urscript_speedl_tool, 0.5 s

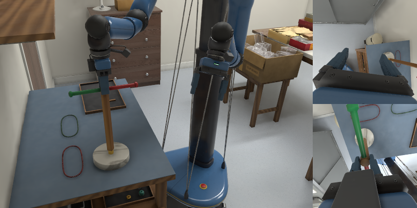R -189 451 895, 0 100 0, -32 0 95, 29. L 180 463 876, -23 87 -44, -97 -25 0, 94. Base. Camera 777, 0 50 87, 100 0 0

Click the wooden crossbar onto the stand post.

speedl(in_tool([0.000, 0.000, 0.006, 0.00, 0.00, 0.00]), a=5) # right
rq_move(136) # right
speedl(in_tool([0.000, 0.000, 0.000, 0.00, 0.00, 0.00]), a=5) # left
rq_move(1) # left
set_base([0.000, 0.000, 0.000])
